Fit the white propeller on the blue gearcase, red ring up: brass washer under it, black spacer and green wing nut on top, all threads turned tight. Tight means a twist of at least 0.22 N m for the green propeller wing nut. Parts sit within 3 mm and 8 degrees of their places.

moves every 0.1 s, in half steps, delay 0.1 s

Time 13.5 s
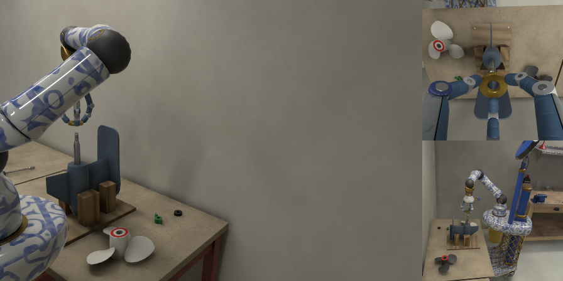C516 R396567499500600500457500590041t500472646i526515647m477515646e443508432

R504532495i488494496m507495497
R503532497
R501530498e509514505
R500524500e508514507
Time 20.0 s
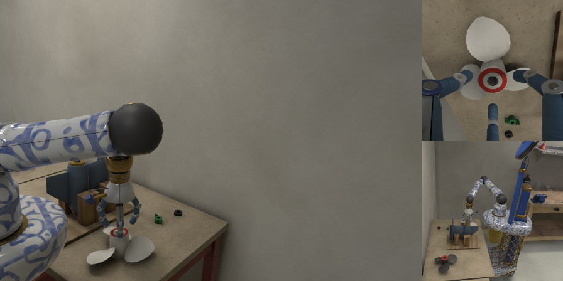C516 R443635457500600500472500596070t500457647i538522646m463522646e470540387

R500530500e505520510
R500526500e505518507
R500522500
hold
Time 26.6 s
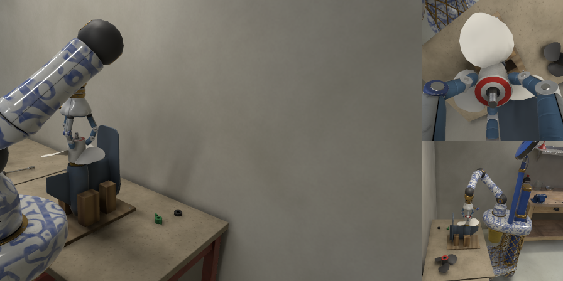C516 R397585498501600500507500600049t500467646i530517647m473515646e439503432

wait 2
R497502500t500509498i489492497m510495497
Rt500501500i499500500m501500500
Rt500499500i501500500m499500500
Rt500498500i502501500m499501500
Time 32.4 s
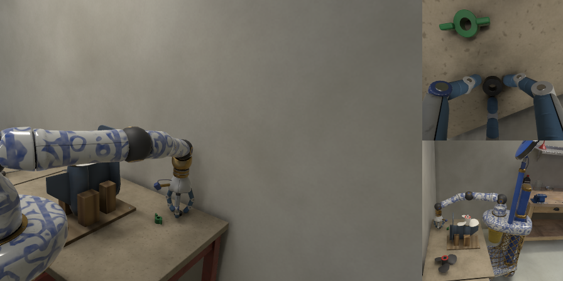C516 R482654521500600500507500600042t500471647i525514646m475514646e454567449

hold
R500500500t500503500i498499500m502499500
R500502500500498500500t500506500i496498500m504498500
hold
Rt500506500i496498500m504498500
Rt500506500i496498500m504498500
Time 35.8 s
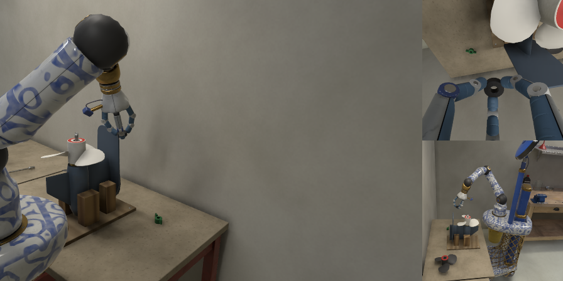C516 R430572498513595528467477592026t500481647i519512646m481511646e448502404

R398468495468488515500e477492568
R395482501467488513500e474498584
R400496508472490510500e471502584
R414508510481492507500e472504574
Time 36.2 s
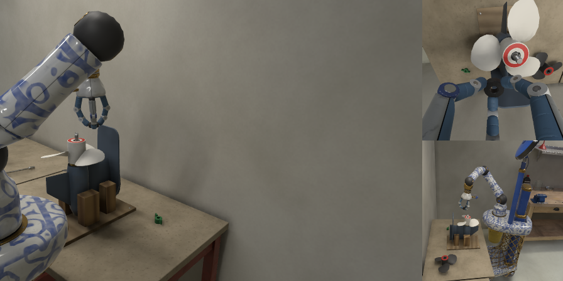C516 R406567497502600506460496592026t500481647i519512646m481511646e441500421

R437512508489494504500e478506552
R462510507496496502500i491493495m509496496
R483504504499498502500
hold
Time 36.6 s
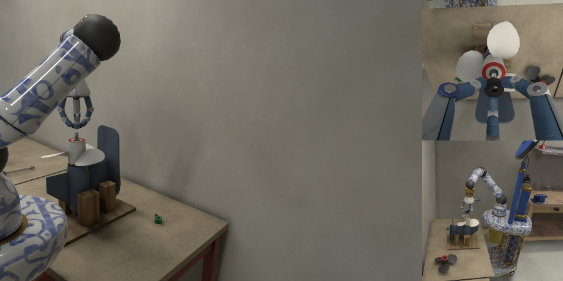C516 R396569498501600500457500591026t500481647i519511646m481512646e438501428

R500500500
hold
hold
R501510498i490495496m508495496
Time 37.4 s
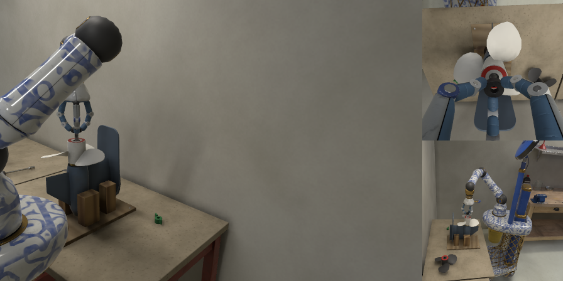C516 R396574497500600500457500590026t500481647i519512646m481512646e439502429

R500524500
R500522500
R500518500
R500510500
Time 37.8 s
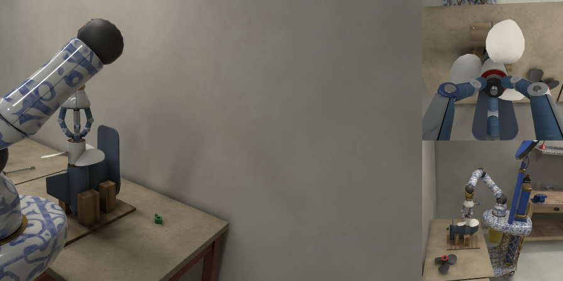C516 R397579497500600500457500590026t500481647i519512646m481512646e440503430

hold
hold
Rt500505498i493495497m506496498
Rt500502499i498498499m502499499
R500500500500498500500t500499500i501500500m499500500
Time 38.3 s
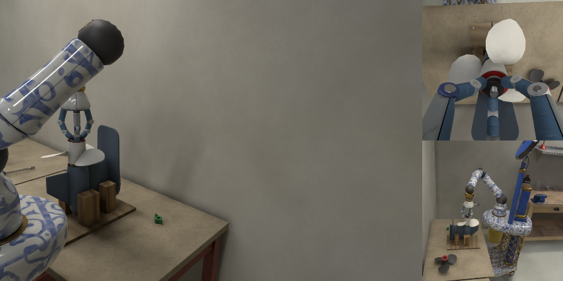C516 R396579497500600500457500590027t500481647i519512646m481512646e440503430

Rt500499500i501501500m499501500
Rt500498500i501501500m499501500
R500498500t500498500i502501500m498501500
R500490500t500493500i505503500m495503500
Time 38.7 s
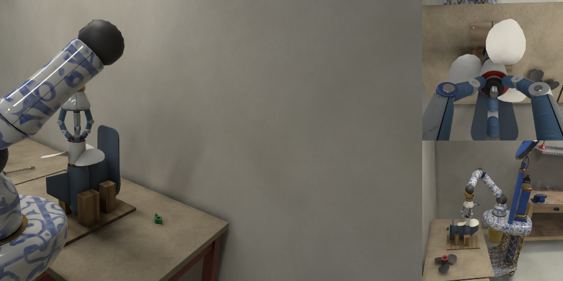C516 R397579497500600500457500590031t500479647i521513646m479513646e440503430

R501480498t500491500i506503500m494503500e501498496
R510466498i504502500m496502500e504496490
R523454501503496500500e504492480
R550448504511492496500e513492458
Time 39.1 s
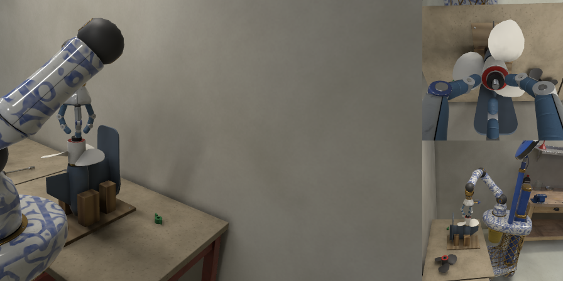C516 R399572498500600501455499590044t500470647i526515646m474515646e440502427

R574450504520488496500e524496439
R588468503525486493500e531502431
R594490505528486487500e535508430
R595514507526486483500e534514437
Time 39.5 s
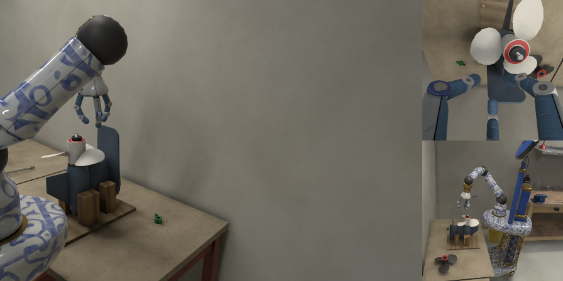C516 R415565499504599516448488584044t500470647i526516646m474515646e445502417

R593530507523486480500e531520447
R590546507513484482500
R585556506505484486500
R581566508499484486500
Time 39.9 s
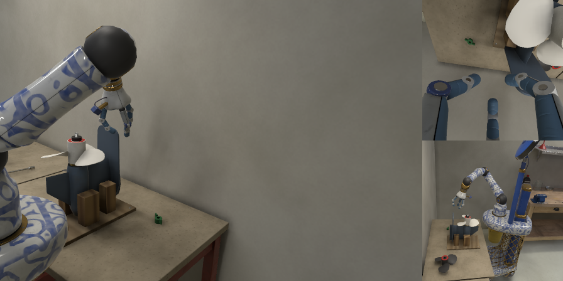C516 R435573501513594530436485576045t500470647i526515646m474515646e452507406

R574574507496484486500
R566582507496484489500e530544508
R560586505495484490500e532548509
R555590504495484490500e526546512
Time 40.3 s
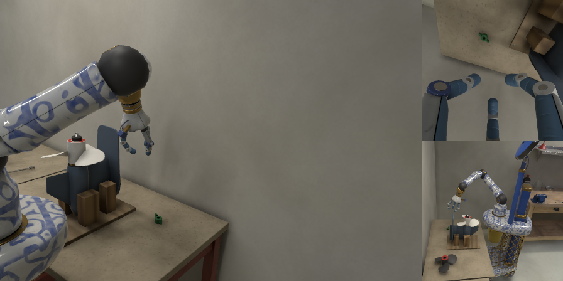C516 R451589502517594530426492567045t500470647i526515646m474515646e458515405

R547594504496484489500e522546514
R540598503496484489500e522550517
R533600502497484492500e521550518
R524604503495484493500e518552521
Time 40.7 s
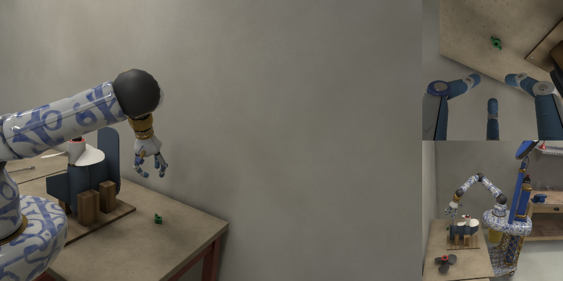C516 R462613503520593530417500556045t500470647i526516646m474515646e465529409

R517602502497486495500e516554522
R507594501497488495500e514554520
R501586498498490496500
R498562499500494497500
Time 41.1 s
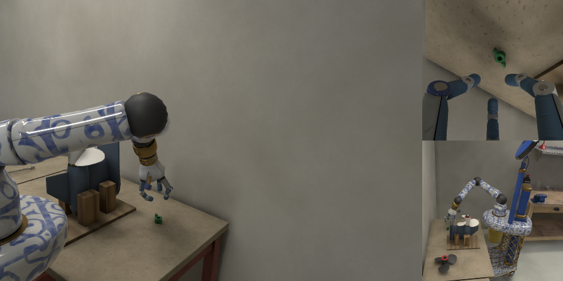C516 R465633504520593529412504548045t500470647i526515646m474515646e468540413

R496538499498496499500
R497516500
hold
hold
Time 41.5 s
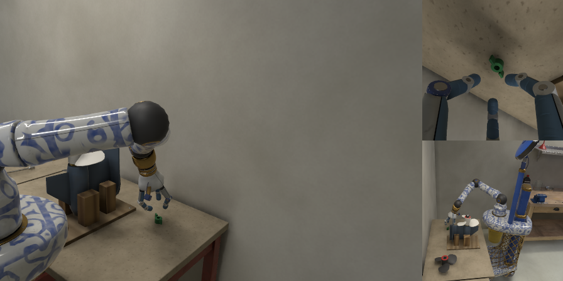C516 R464638504520593529411505546045t500470647i526515646m474515646e469543415

hold
R500504500496500502500
R502508501493500505500
R505514504486500509500
R505518507480500514500
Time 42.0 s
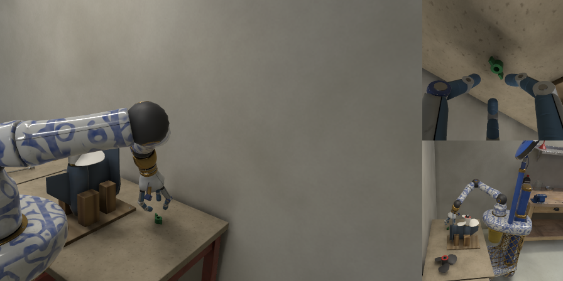C516 R465639504519594527411505546045t500470647i526515646m474515646e468543416

R503524508476498516500
R503526508474498517500
R505526507477500517500
R503526505481500513500
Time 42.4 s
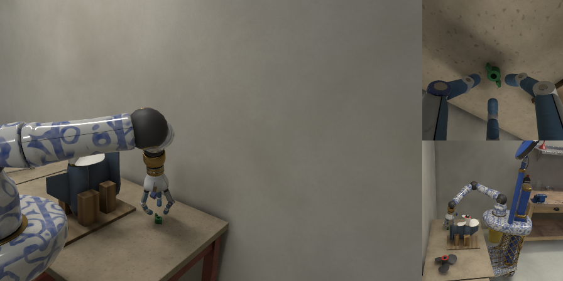C516 R465644505507599510411502545045t500470647i526515646m474515646e467549425

R500526503488498508500e493532523
R500528500e498528511
R500526500e499520507
R500522500
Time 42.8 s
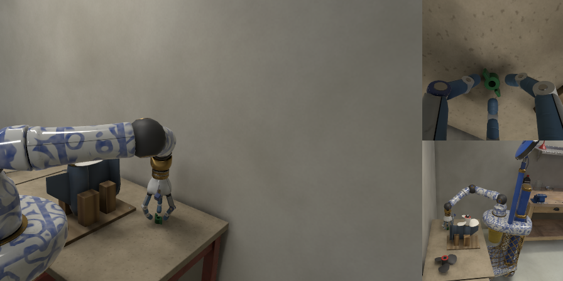C516 R465651505500600500410500544045t500470647i526515646m474515646e465556430

hold
hold
R500500500
hold
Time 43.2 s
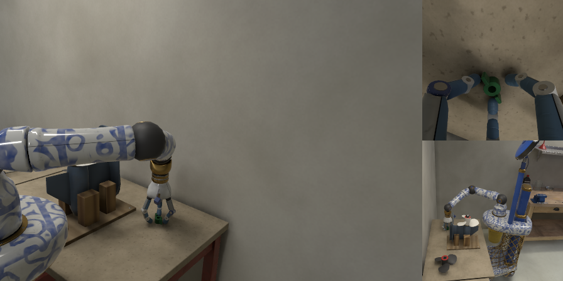C516 R465653505500600500410500544045t500470647i526515646m474515646e465558431

Rt500503500i498498500m501499500
Rt500506500i496497500m503498500
hold
Rt500505500i496498500m503498500
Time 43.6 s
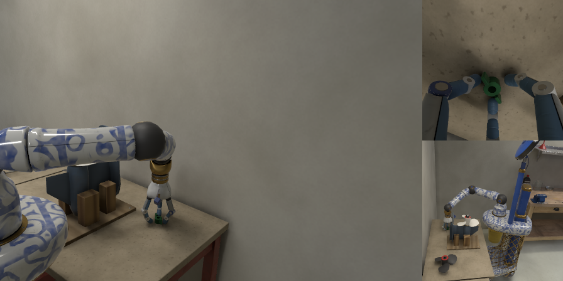C516 R465654505500600500410500544039t500474647i524514646m475514646e465558431

Rt500505500i496498500m503498500
Rt500505500i496498500m503498500
Rt500505500i496498500m503498500
Rt500505500i496498500m504498500
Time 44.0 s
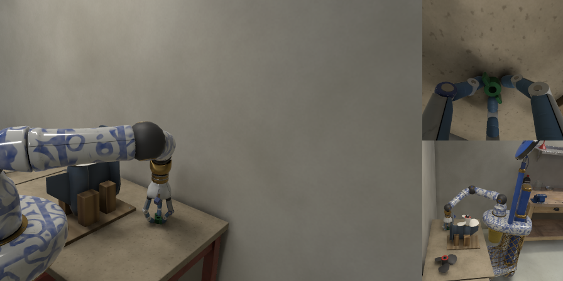C516 R465654505500600500410500544030t500479647i520512646m478513646e465558431

Rt500506500i496497500
Rt500500499i500499500m504498501
Rt500502499i499499499m501500500
R500498500t500507496i491494495m508495496
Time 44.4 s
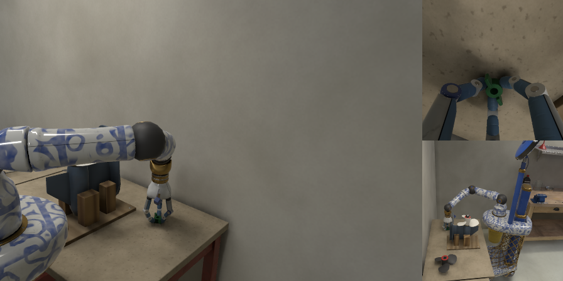C516 R465654505500600500410500544024t500483647i518511647m481511647e465558431

R500490500t500514494i483491491m514492492
R500478500i484491492
R500458500t500511495
R498438499501500498500
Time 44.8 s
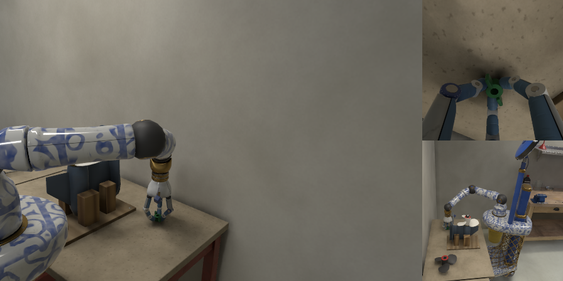C516 R465651505501600500410500544021t500485646i517511646m483510646e465556431

R494414498511500494500e506444468
R490398496519500487500e507430450
R483396495526500483500t500511495i484490492m514493493e501420445
R477400496527500481500t500513494i482489490m516492491e494418444
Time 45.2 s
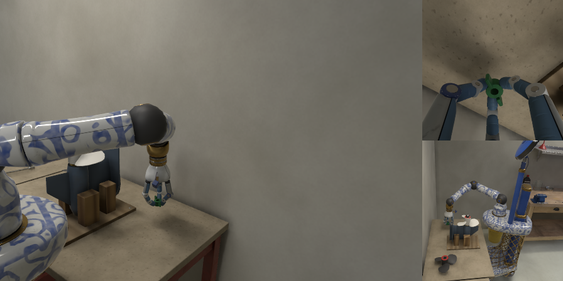C516 R464631505508599511410502544021t500485646i517511646m482510646e466539420

R471400493527500484500t500514493i481488489m518491490e487420446
R466400494523500489500t500515492i480488488m519490489e481428452
R461402495512498495500t500515493e479440466
R457402497504498501500e477448477
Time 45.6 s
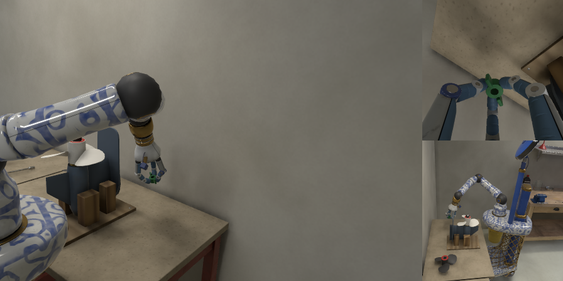C516 R458611504519594528411504545020t500485646i517510646m483510645e464526412

R450406496502500504500e476454485
R444406494500500506500e475456486
R440410495e475460492
R435414496500498506500
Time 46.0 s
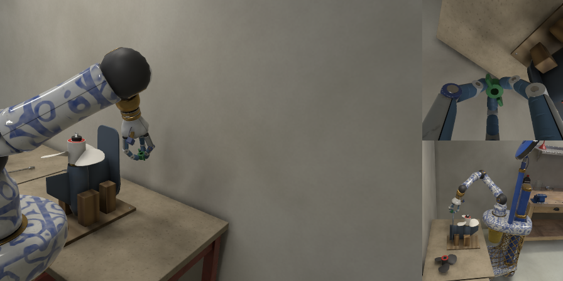C516 R448590503518593531410502544020t500485646i517510646m483510645e458515407

R427420495498498509500
R422424492496498510500
R416434495487498512500i479488488m519491490
R410442496476500516500e474484551
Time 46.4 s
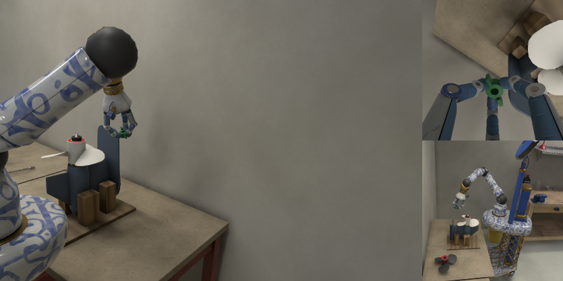C516 R432572501513594530410499544020t500485646i517510646m483510645e452506407

R402456496470500516500e470490570
R399472494467498516500
R403492495471498512500
R412508494478500507500
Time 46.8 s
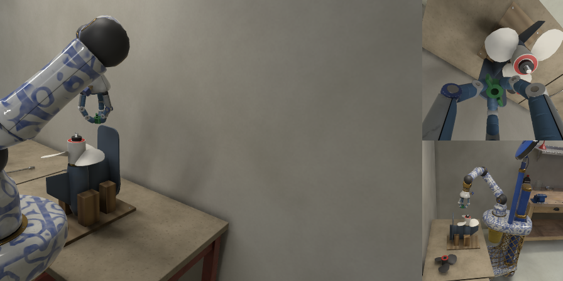C516 R411563499503599511410498544020t500485646i517510646m483510645e445503420

R436516494t500512494i482489490m517493492
R463514497496500502500t500509496i485491493m514495494
R486506498t500510495i484490492m515495493
R496502499499500502500i484491492m514495493
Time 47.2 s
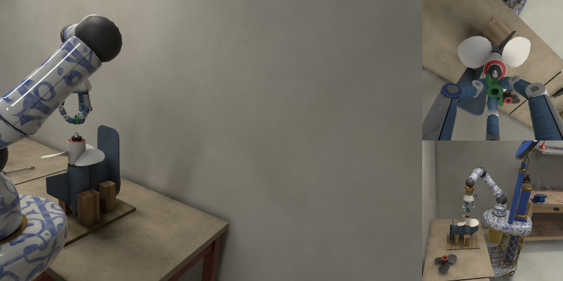C516 R397566498501600500410501544021t500485646i517510646m483511646e439502429

Rt500509496
hold
R502500501
R503510500499500502500
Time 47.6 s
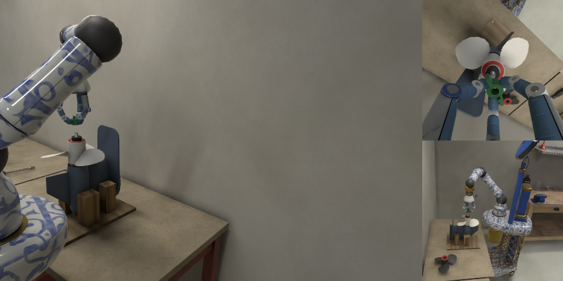C516 R396566498500600500410500544021t500485646i518510647m483511646e439502429

R504520498497500503500e513516506
R504526498497500503500
R504526498497500503500
R501520498
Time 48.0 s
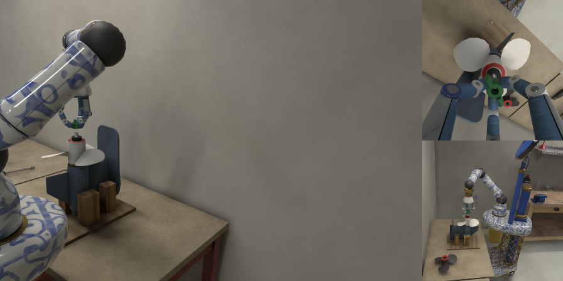C516 R397570498499600498410500544021t500485646i518510647m483511646e441504430

R502516501
R500514500
R500512500500506500500
R500508500498546499500t501509496i483492492m513493494
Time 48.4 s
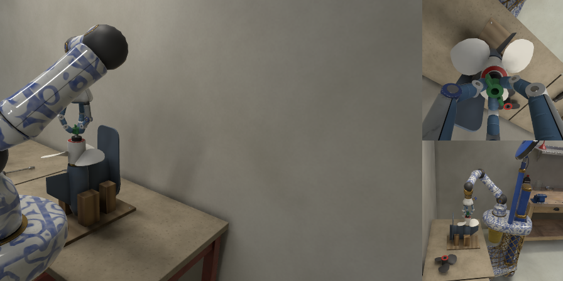C516 R397574498498600498410499545021t500485646i518510647m484511646e442506431

R500502500500586497500e471466488
R502500501498606496500t501511495i479493490m513491493
R502500501497610497500t501513494i477492488m515490492
R503500503500610497500t501515492i475492486m516489490e457462486
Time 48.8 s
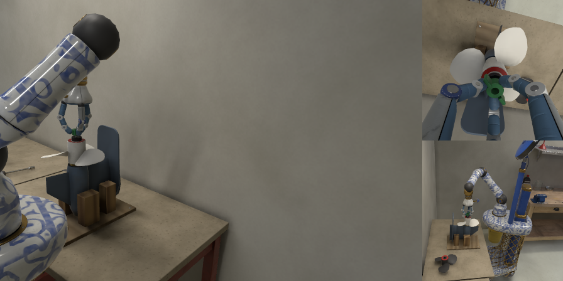C516 R397575497498600497445501584021t500485646i519509647m485512645e436499428

R503500503500604497500t501515492
R505498504500564497500t501515492i475493487m515490491
Rt501515492
R505498504500504500500
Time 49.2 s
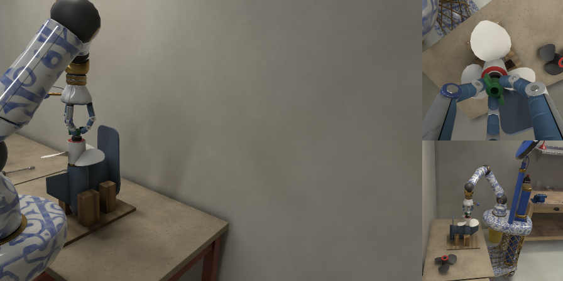C516 R397575497499600497511503599020t500484647i519509646m485510645e428492426

hold
R505500504500508500500t501512494i482493491m512493494
R505498504501546498500t500504498i493498497m504498498
R505498504500588497500t500499500i501500500m500501500e463478491
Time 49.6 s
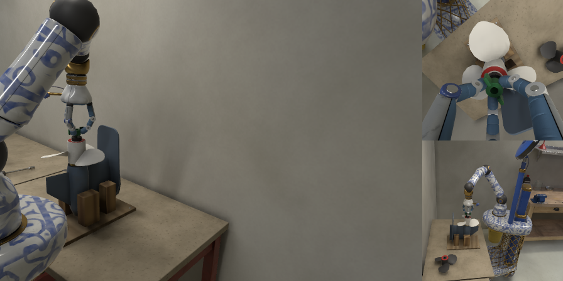C516 R397575497498600497514503599021t500484647i519509646m485510645e427492426

R505498504498606496500t500499500i500502500m499501500
R506498502498610496500t500499499i500503500m498501500
R503498503500610497500t500500499i500503500m497501500e460482494
R500498503500602497500t500496499i504504500m494503501
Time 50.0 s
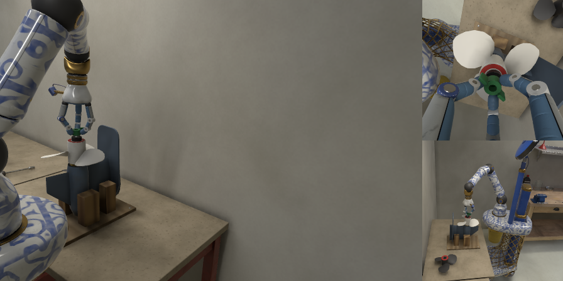C516 R397575497498600497576503565026t500478648i521509647m484510645e418487424

R502498504500566497500t500489499i509506500m489506501
R503498503501524498500t500483498i513508500m484508501
R507494504503504500500t500482498i509506500m488506501
R512492505504498498500t500486499
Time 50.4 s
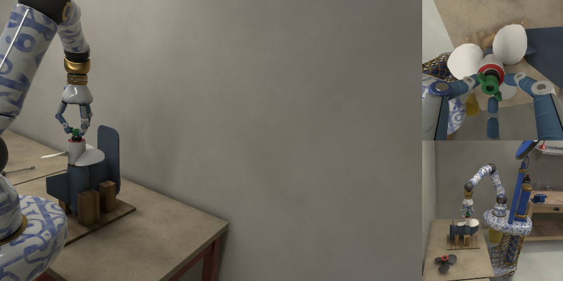C516 R398574498499600498598501521052t500465646i530516647m472517646e413485423

R509494514503494497500t500498500
R506498524501486498500t500504501
R506500535501478498500t500507501
R514500539501472498500t500507501
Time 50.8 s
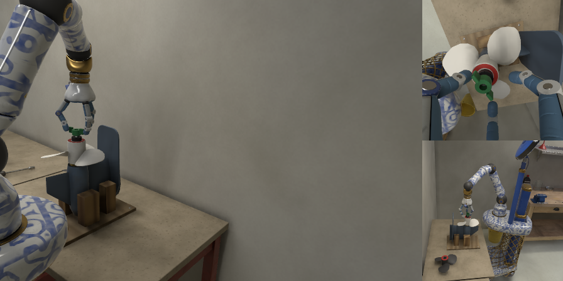C516 R399573502500600500596500529062t500458646i533518647m468519647e415487427

R522500535500470500500t500507500
R527502527500468500500t500506500e531522522
R529502515500468500500e529516509
R531500504500470500500t500505499e521510497
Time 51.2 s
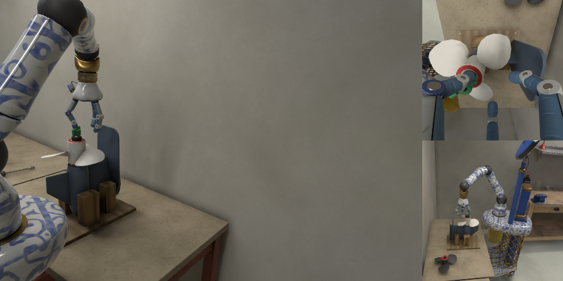C516 R403573508500600500588500548060t500461647i533518647m467519647e420491431

R525500490501468498500e516502488
R517500480501468498500
R505500473500468500500
R494500471500470500500
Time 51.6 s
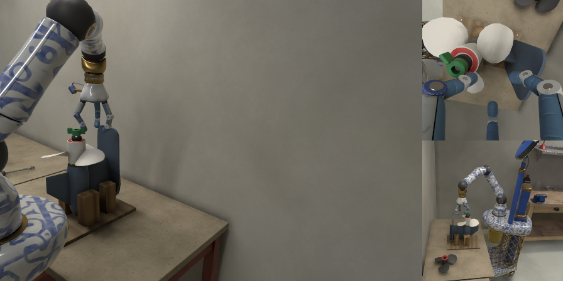C516 R408573507500600500574499567057t500466646i533518647m467519647e424492429

R481500473500468500500t500498500
R470500476499468502500t500496500
R461500487499468502500t500494501
R456500496500468500500t500493501
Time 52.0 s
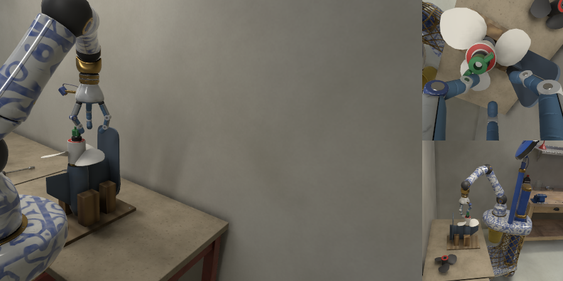C516 R405574501500600500556500583055t500468645i533518647m467519647e424490425

R454500507500470500500t500493501
R456500520500470500500t500495501e506518532
R462500531500468500500
R473500537500470500500
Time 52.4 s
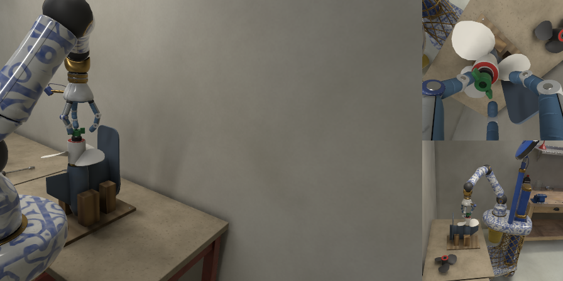C516 R395574503500600500531500595061t500460647i533518647m467519647e424493431

R485502538500470500500t500501500
R497502537502470501500t500503500
R508500531502470501500t500505499
R517500523500470500500t500506499
